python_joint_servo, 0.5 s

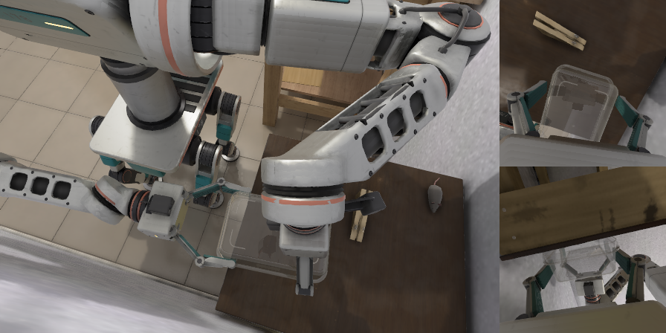R joints 79 -13 -95 80 -111 -2 -13, 392 418 530, -8 100 -1, -100 -8 0, 125. L joints -47 78 78 134 132 -131 -1, 383 543 532, -3 17 -98, 98 18 0, 144. Torso joints 125. Camera 507 482 1064, -41 -14 -90, -28 96 -2
right.servo_j([1.377, -0.218, -1.657, 1.402, -1.936, -0.042, -0.222])
right.gripper.move(0.125)
left.servo_j([-0.820, 1.360, 1.363, 2.341, 2.300, -2.285, -0.014])
left.gripper.move(0.144)
torso.move(0.125)

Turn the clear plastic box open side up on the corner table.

right.servo_j([1.381, -0.218, -1.661, 1.402, -1.933, -0.045, -0.218])
right.gripper.move(0.121)
left.servo_j([-0.821, 1.369, 1.439, 2.331, 2.414, -2.378, 0.043])
